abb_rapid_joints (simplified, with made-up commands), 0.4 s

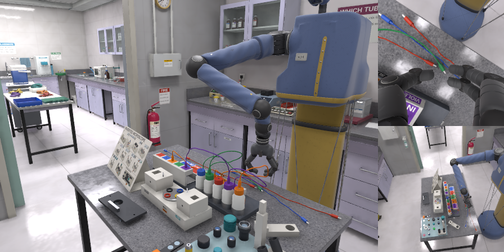R joints 78 25 -116 113 -68 -16 67, 515 -65 89, -11 -3 -99, -33 94 1, 28, tips 0 -25 158, 15 24 160, -15 25 160. Torso joints 919. Base. Camera 1669 499 690, -71 -65 -27, -68 74 -1
MoveAbsJ [78.1,24.8,-115.7,113.2,-68.0,-15.5,67.4], v10, fine, tool0;
g_MoveTo 27.6;
Set_thumb [0.0,-25.5,158.2];
Set_index [15.2,24.5,160.0];
Set_middle [-15.2,24.7,160.1];
Set_torso [918.8];
Set_base [0.0,0.0,0.0];

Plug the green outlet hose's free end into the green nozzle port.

MoveAbsJ [75.2,25.9,-117.3,113.0,-63.0,-25.1,47.7], v100, fine, tool0;
g_MoveTo 27.5;
Set_thumb [0.0,-25.6,158.2];
Set_index [15.2,24.2,160.0];
Set_middle [-15.2,24.8,160.1];
